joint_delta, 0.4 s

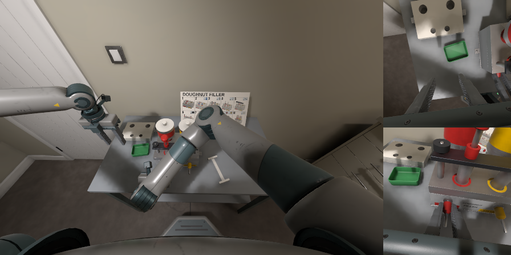R joints 74 -19 -124 110 -145 105 -39, 420 153 55, 71 -1 -70, -1 -100 0, 21. L joints 109 64 -121 122 -91 74 -125, 485 366 193, 0 0 -100, -1 -100 0, 61. Torso joints 781. Base. Head 0 49. Camera 131 3 703, 66 0 -75, 0 -100 0

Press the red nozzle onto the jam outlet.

R505504486480484484494479 L498496500493502499496500 B500500500 E499500
